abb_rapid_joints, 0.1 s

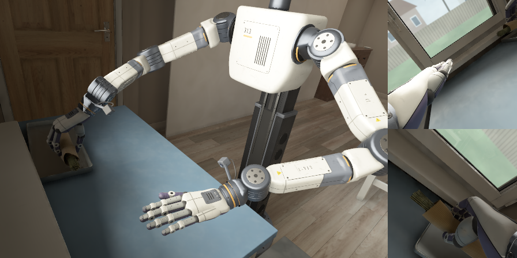R joints 60 25 -71 63 31 -48 49, 745 -171 82, 14 0 -99, 99 1 14, 35, tips 16 20 125, 21 70 126, 4 69 126, -12 67 122, -28 65 110. L joints 28 53 -56 94 -13 -18 80, 616 251 64, 47 -22 -86, -84 17 -51, 30, tips 55 -104 74, 26 -144 97, 4 -153 102, -18 -145 98, -40 -123 85. Torso joints 725. Base. Camera 895 590 556, -59 -67 -45, -78 61 11
T_ROB_R: MoveAbsJ [59.7,25.2,-70.6,63.0,30.9,-48.0,49.0], vmax, fine, tool0;
T_ROB_R: g_MoveTo 34.7;
T_ROB_R: Set_thumb [15.6,19.6,124.8];
T_ROB_R: Set_index [21.5,69.7,125.7];
T_ROB_R: Set_middle [3.9,69.0,125.8];
T_ROB_R: Set_ring [-12.2,67.2,122.3];
T_ROB_R: Set_little [-27.7,64.7,109.7];
T_ROB_L: MoveAbsJ [27.9,53.0,-55.7,93.9,-13.4,-17.6,80.3], vmax, fine, tool0;
T_ROB_L: g_MoveTo 29.7;
T_ROB_L: Set_thumb [55.4,-103.7,74.0];
T_ROB_L: Set_index [26.4,-143.7,97.1];
T_ROB_L: Set_middle [4.2,-153.0,102.4];
T_ROB_L: Set_ring [-17.8,-145.0,97.7];
T_ROB_L: Set_little [-39.6,-122.8,85.4];
Set_torso [724.8];
Set_base [0.0,0.0,0.0];

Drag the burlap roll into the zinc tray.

T_ROB_R: MoveAbsJ [60.0,29.1,-69.3,59.0,37.7,-42.6,40.2], vmax, fine, tool0;
T_ROB_R: g_MoveTo 20.2;
T_ROB_R: Set_thumb [16.0,40.1,120.2];
T_ROB_R: Set_index [21.0,58.8,123.0];
T_ROB_R: Set_middle [4.0,63.2,124.0];
T_ROB_R: Set_ring [-11.9,63.3,121.3];
T_ROB_R: Set_little [-27.6,64.5,109.6];
T_ROB_L: g_MoveTo 30.0;
T_ROB_L: Set_thumb [55.1,-103.8,74.1];
T_ROB_L: Set_index [26.4,-143.7,97.2];
T_ROB_L: Set_middle [3.8,-153.7,102.0];
T_ROB_L: Set_ring [-17.8,-145.0,97.8];
T_ROB_L: Set_little [-39.5,-122.7,85.1];
